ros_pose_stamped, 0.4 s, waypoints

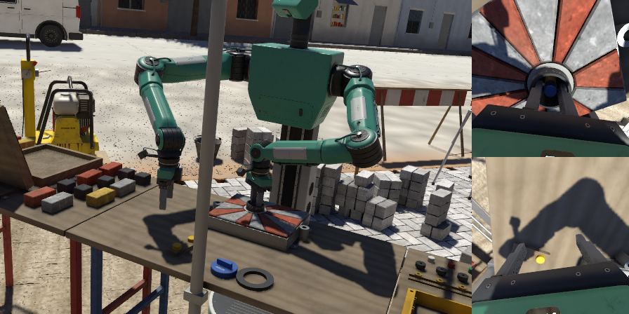R 656 -185 124, 1 0 -100, -93 -36 0, 91. L 376 21 64, 1 0 -100, -58 -81 -1, 29. Base. Camera 1891 611 748, -87 -39 -30, -44 89 9
right_pose: {position: {x: 0.6562, y: -0.1849, z: 0.1236}, orientation: {x: -0.826, y: 0.564, z: -0.003, w: 0.000}}
right_gripper: {position: 0.0909}
left_pose: {position: {x: 0.3756, y: 0.0212, z: 0.0640}, orientation: {x: -0.952, y: 0.305, z: -0.005, w: 0.002}}
left_gripper: {position: 0.0287}
base: {forward: 0.0000, left: 0.0000, turn_left: 0.000}

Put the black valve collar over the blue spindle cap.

right_pose: {position: {x: 0.6561, y: -0.1848, z: 0.1233}, orientation: {x: -0.826, y: 0.564, z: -0.003, w: 0.000}}
left_pose: {position: {x: 0.3885, y: 0.0278, z: 0.0982}, orientation: {x: -0.953, y: 0.303, z: -0.006, w: 0.002}}
base: {forward: 0.0000, left: 0.0001, turn_left: 0.000}
